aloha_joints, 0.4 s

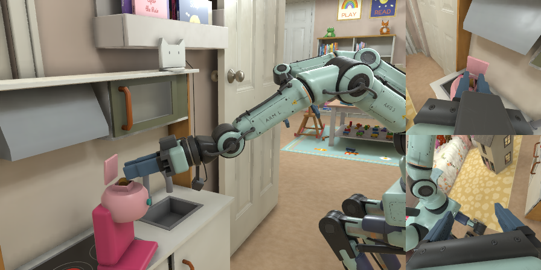R joints -35 44 4 61 22 92 94, 281 177 253, -65 44 -62, 72 63 -30, 94. L joints 73 30 25 70 -9 -17 -4, 343 818 227, 59 77 -24, 80 -60 0, 21. Torso joints 24. Camera -236 1169 464, 69 -68 -24, -71 -71 -2
[1.275, 0.517, 0.434, 1.224, -0.163, -0.305, -0.075, 0.22, -0.605, 0.769, 0.072, 1.073, 0.382, 1.608, 1.644, 1.00, 0.024]

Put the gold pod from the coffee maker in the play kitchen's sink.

[1.265, 0.595, 0.460, 1.111, -0.217, -0.262, -0.069, 0.22, -0.606, 0.770, 0.072, 1.072, 0.382, 1.608, 1.644, 1.00, 0.024]
